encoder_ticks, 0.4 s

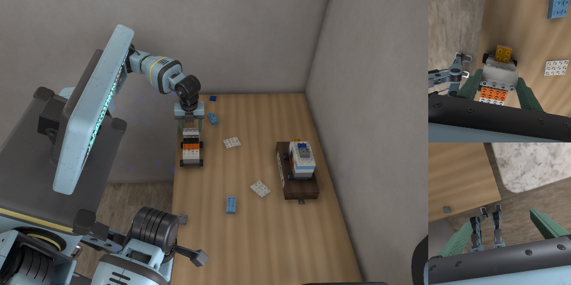R joints 150 52 -92 125 -62 97 -106, 377 -211 295, 0 0 -100, 0 -100 0, 110. L joints 129 93 -101 128 -91 88 -49, 353 430 114, 0 0 -100, 100 9 0, 62. Torso joints 363. Base. Camera 502 -498 1066, -4 67 -74, 100 6 0
3759,2638,1006,3466,1344,3157,847,110,3513,3102,902,3508,1008,3053,1492,62,363,0,0,2048

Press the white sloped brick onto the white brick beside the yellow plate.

3759,2638,1006,3466,1344,3157,847,110,3508,3103,898,3506,1005,3046,1491,53,363,0,0,2048
